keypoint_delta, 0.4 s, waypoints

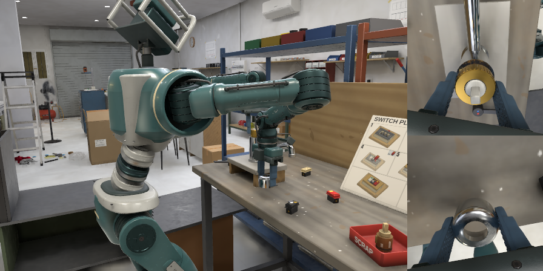R 208 363 1045, 0 100 0, 43 0 -90, 54. L 208 232 1284, 0 100 0, -99 0 -15, 49. Base. Camera 1232, 0 19 98, 100 3 0

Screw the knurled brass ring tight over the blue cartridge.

R521397504505500492496500509 L499501498528500554473500448 B500500500
